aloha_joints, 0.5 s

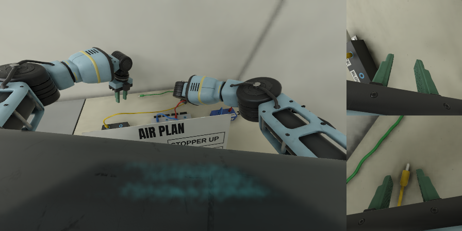R joints 90 -4 -119 54 58 -67 -72, 610 -54 23, 51 -31 -80, -52 -85 0, 44. L joints 92 35 -100 65 86 -96 -84, 512 343 89, -27 26 -93, 85 -39 -36, 38. Torso joints 510. Base. Head 6 55. Camera 94 7 574, 56 6 -82, 10 -100 0
[1.614, 0.603, -1.752, 1.141, 1.497, -1.680, -1.468, 0.35, 1.564, -0.062, -2.074, 0.947, 1.018, -1.170, -1.264, 0.40, 0.510, 0.000, 0.000, 0.000, 0.097, 0.968]

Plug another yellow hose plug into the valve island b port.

[1.619, 0.606, -1.751, 1.146, 1.497, -1.682, -1.466, 0.35, 1.565, -0.074, -2.105, 0.930, 1.037, -1.148, -1.257, 0.37, 0.509, 0.000, 0.000, 0.000, 0.097, 0.967]
